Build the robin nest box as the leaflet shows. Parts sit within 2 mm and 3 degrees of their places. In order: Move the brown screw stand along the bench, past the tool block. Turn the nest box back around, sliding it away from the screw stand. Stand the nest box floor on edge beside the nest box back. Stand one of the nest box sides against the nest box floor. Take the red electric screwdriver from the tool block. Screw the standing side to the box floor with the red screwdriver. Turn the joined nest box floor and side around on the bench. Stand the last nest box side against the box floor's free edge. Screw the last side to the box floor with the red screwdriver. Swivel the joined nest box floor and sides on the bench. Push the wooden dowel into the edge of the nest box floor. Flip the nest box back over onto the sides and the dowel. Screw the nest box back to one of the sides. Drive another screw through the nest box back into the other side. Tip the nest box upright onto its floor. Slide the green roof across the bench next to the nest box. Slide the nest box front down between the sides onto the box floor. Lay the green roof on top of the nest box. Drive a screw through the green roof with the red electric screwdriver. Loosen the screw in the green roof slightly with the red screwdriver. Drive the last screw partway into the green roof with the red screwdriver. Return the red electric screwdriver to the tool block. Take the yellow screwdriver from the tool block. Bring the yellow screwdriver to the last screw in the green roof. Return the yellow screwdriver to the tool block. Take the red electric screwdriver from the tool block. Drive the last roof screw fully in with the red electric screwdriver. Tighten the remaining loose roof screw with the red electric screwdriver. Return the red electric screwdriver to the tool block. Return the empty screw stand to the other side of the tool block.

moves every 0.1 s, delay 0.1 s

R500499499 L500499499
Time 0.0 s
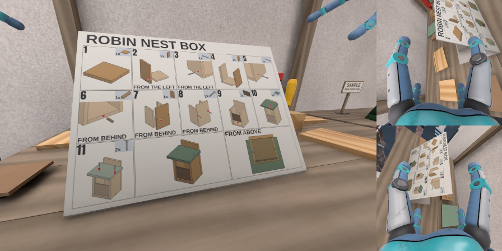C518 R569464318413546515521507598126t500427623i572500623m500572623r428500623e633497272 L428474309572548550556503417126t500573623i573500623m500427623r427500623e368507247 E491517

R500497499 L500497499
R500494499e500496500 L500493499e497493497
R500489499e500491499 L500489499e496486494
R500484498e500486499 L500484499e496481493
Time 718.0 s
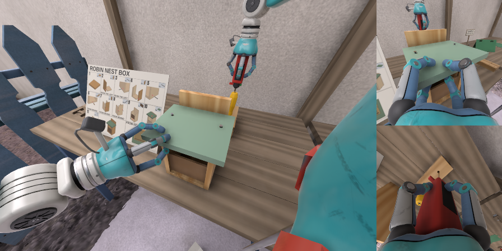C539 R556541386500600501591500460034t500476622i522500622m500523622r475500622e599460333 L487552302583501556540429442017t500518621i519500622m500487623r487500622e406506228 E458538

R501498498
R501501498
R500505497
R501509495501500501500
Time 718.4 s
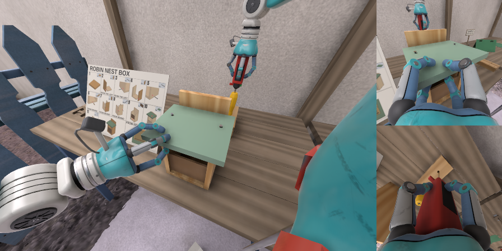C539 R557542386500600500591500460034t500476622i522500622m500523622r475500622e599460333 L487552302583501556540429442017t500518621i519500622m500487623r487500622e406506228 E458538

R501511495
R502509497
R501508498
R500507499
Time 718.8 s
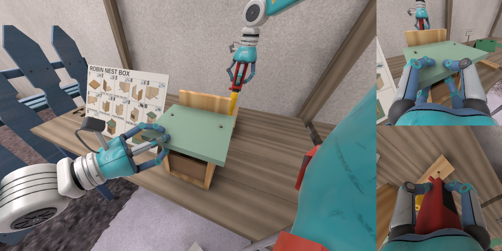C539 R557548385499600501591501460034t500476622i522500622m500523622r475500622e599462333 L487552302583501556541429442017t500518621i519500622m500487623r487500622e406506228 E458538

R500507499
R501509499
R501511499
R500512499
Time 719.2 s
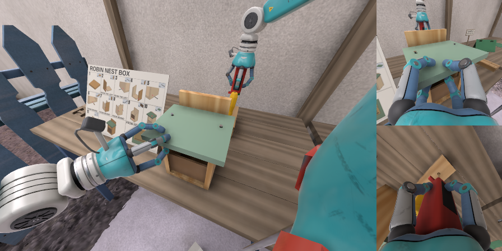C539 R557553385499600501591501460034t500476622i522500622m500523622r475500622e598465334 L487552302583501556541429442017t500518621i519500622m500487623r487500622e406506228 E458538

R500512499
R500513499
R501513499
R500510499
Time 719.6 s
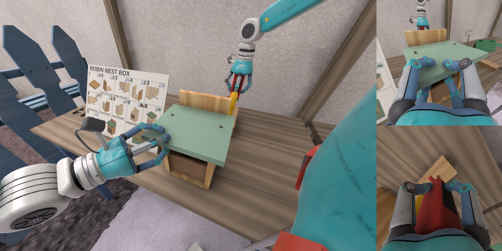C539 R557560385499600501591501460034t500476622i522500622m500523622r475500622e596468335 L487552302583501556540429442017t500518621i519500622m500487623r487500622e406506228 E458538

R501506499
R501502499
hold
hold
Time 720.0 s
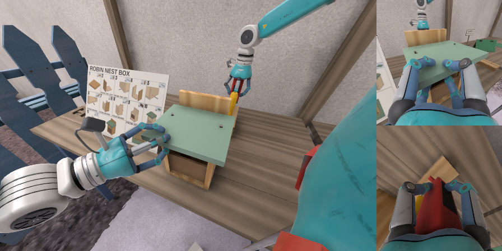C539 R557562385499600501591502460034t500476622i522500622m500523622r474500622e596470335 L487552302583501556540429442017t500518621i519500622m500487623r487500622e406506228 E458538

hold
R501498499
R501500499
R501502499
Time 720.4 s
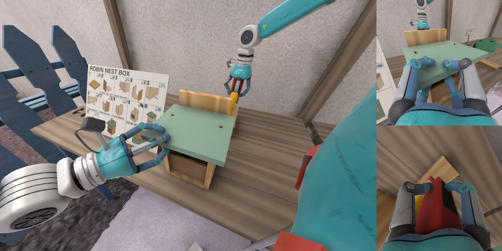C539 R557563385499600501591502460034t500476622i522500622m500523622r474500622e596470335 L487552302583501556540429442017t500518621i519500622m500487623r487500622e407506228 E458538

R500502499
R500502499
R501502499
R501502499
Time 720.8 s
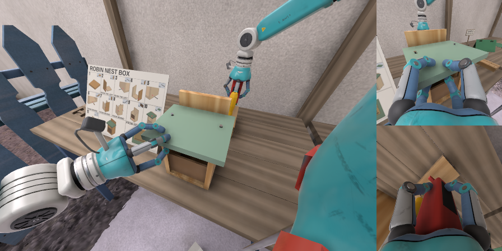C539 R557564385499600501591502460034t500476622i522500622m500523622r474500622e595471336 L487552302583501556541429442017t500518621i519500622m500487623r487500622e406506228 E458538

R501504499
R501498499
hold
hold
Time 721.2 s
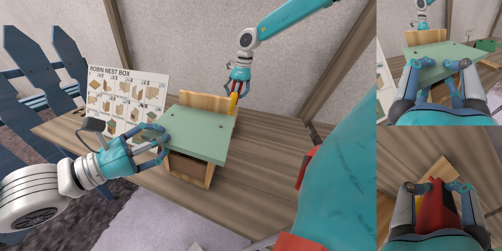C539 R557564385499600501592502460034t500476622i522500622m500523622r474500622e595471336 L487552302583501556540429442017t500518621i519500622m500487623r487500622e407506228 E458538

hold
hold
hold
R500499499t500529483i462500472m499461472r541500472
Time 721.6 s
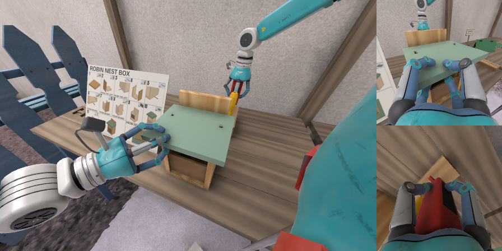C539 R557564385499600501592502460034t500476622i522500622m500523622r474500622e595471336 L487552302583501556541429442017t500518621i519500622m500487623r487500622e406506228 E458538

Rt500508497i489500496m500489496r512500496
Rt500499500i501500500m500501500r499500500
Rt500498500i502500500m500502500r498500500
Rt500497500i502500500m500502500r498500500
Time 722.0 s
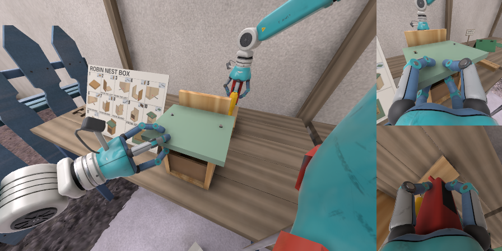C539 R557564385499600501591502460040t500473622i525500623m500526623r472500623e595471336 L487552302583501556541429442017t500518621i519500622m500487623r487500622e406506228 E458538

Rt500495500i506500500m500506500r496500500
Rt500488500i514500500m500513500r489500500
Rt500491501i512500500m500511500r490500500
Rr493500500
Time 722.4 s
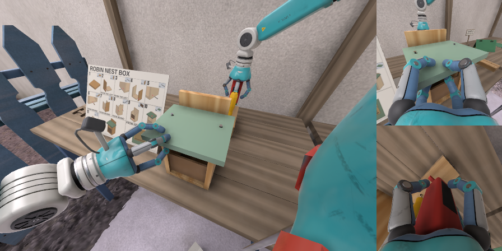C539 R557564385499600501592501460059t500463622i535500623m500536623r464500623e595471336 L487552302583501556541429442017t500518621i519500622m500487623r487500622e407506228 E458538

Ri503500500m500503500
hold
hold
hold
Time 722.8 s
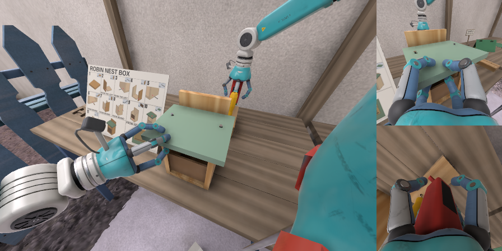C539 R557564385499600501592501460063t500462623i538500623m500538623r461500623e595471336 L487552302583501556541429442017t500518621i519500622m500487623r487500622e406506228 E458538

hold
hold
hold
hold
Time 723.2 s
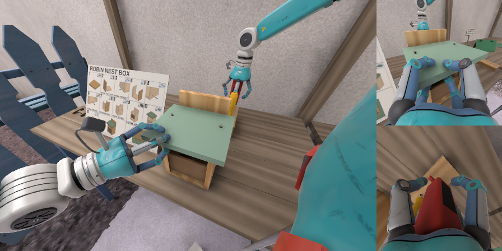C539 R557564385499600501592501460063t500462623i538500623m500538623r461500623e595471336 L487552302583501556541429442017t500518621i519500622m500487623r487500622e406506228 E458538

hold
R501495499
R501489499
R500480499
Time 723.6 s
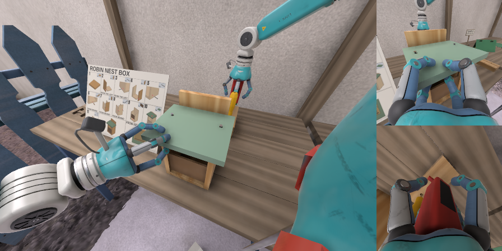C539 R557562385499600501592501460063t500462623i538500623m500538623r461500623e596470335 L487552302583501556541429442017t500518621i519500622m500487623r487500622e406506228 E458538

R500472499
R500464499
R501460498
R500459498
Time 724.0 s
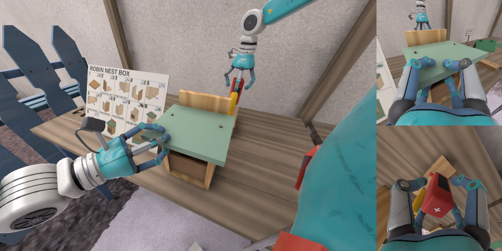C539 R557551385499600502592502460063t500462623i538500623m500538623r461500623e598465334 L487552302583501556541429442017t500518621i519500622m500487623r487500622e406506228 E458538

R500462498500498500500
R499469496500495500500
R497476493500492500500 Lt500465468i454500446m500544441r543500445
R496486489499488499500
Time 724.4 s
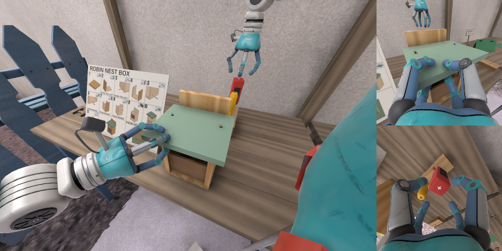C539 R556536384499600502593502464063t500462623i538500623m500538623r461500623e601458331 L487552302583501556541429442017t500518621i519500622m500487623r487500622e406506228 E458538

R494493486499484499500
R493498484500482500500
R493501484500481500500
R493502483500481500500
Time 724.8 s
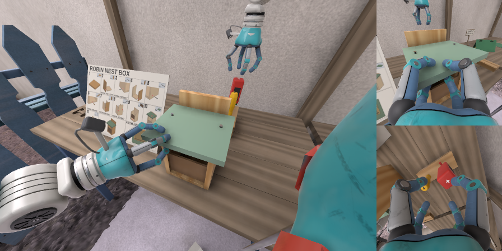C539 R553534378499600501599501487063t500462623i538500623m500538623r461500623e603456329 L487552302583501556541429442017t500518621i519500622m500487623r487500622e407506228 E458538

R493501483500481500500
R493501484500481499500
R493501484500481499500
R494501485500483500500
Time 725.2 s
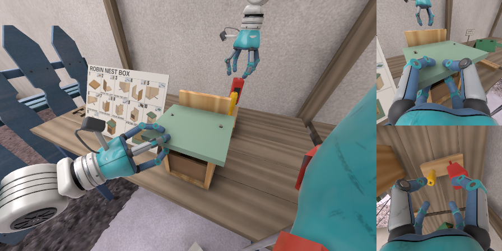C539 R549535370500600500598500519063t500462623i538500623m500538623r461500623e604456329 L487552302583501556541429442017t500518621i519500622m500487623r487500622e406506228 E458538

R495500488500486500500
R497500491500490500500
R498500494500494500500
R499499496500497500500
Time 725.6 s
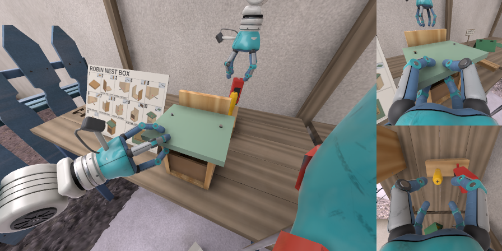C539 R548536367500600500594500535063t500462623i538500623m500538623r461500623e604456328 L487552302583501556541429442017t500518621i519500622m500487623r487500622e406506228 E458538

R500499498
hold
hold
hold
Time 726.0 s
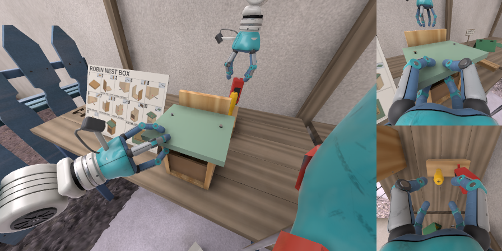C539 R547536366500600500593500536063t500462623i538500623m500538623r461500623e604456328 L487552302583501556541429442017t500518621i519500622m500487623r487500622e406506228 E458538

R501505499t500504500i496500500m500496500r504500500
R501512499t500505500m500495500r505500500
R501521499t500505500i496500500r505500500
R501527499500500500500t500505499i494500499m500494499r507500499e494510506
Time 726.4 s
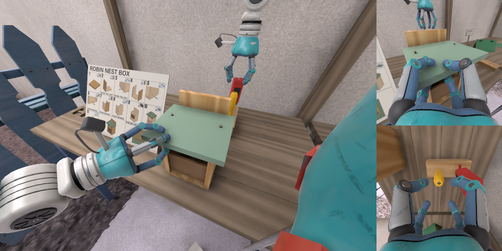C539 R548540366500600500593500536056t500465623i535500623m500535623r464500623e604457329 L487552302583501556541429442017t500518621i519500622m500487623r487500622e406506228 E458538

R501533499t500516495i477500493m500478493r523500492e491511508
R501534500t500504499i495500499m500495499r506500499
R501534499t500496502i504500502m500504502r495500502
R500532499t500491503
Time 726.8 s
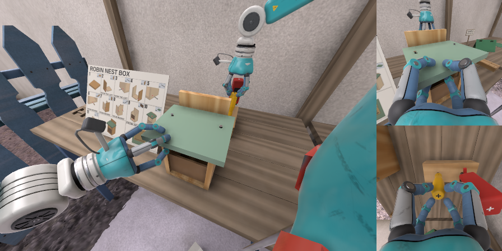C539 R548555366500600500593500536035t500475621i523500620m500523620r477500620e601462332 L487553302583501556541429442017t500518621i519500622m500487623r487500622e407506228 E458538

R500527499i507500502m500507502
R501522499t500498500r497500500
R501516499
R501510500
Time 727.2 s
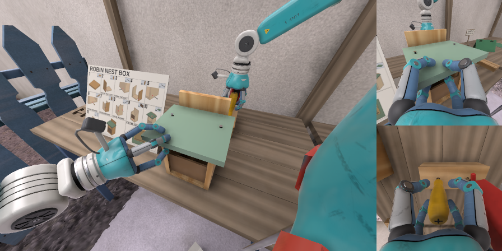C539 R548567366500600500593500536051t500467623i532500623m500532623r468500623e597470335 L487553302583501556541429442017t500518621i519500622m500487623r487500622e407506228 E458538

R500504500
hold
hold
hold
